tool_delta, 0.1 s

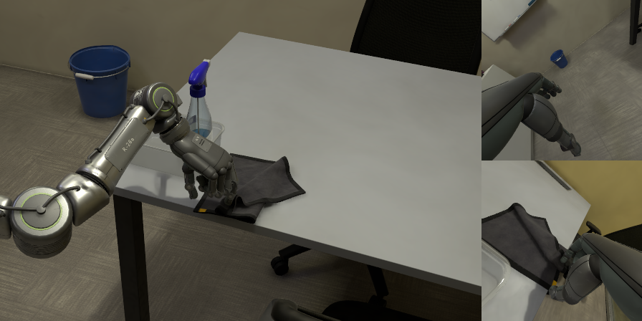R -43 902 1207, 0 100 0, 97 0 -25, 38, tips 18 17 148, 18 94 150, 8 52 89, -12 48 79, -26 47 71. L -1040 935 1740, 0 100 0, -33 0 -94, 114, tips 18 13 147, 25 -124 148, 5 -124 149, -15 -125 145, -33 -123 122. Camera 1694, 1 56 83, 100 -2 0

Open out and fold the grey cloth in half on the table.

R506510470499499490506t500497500i500504500m500500500r500500499l500500499 L500500500
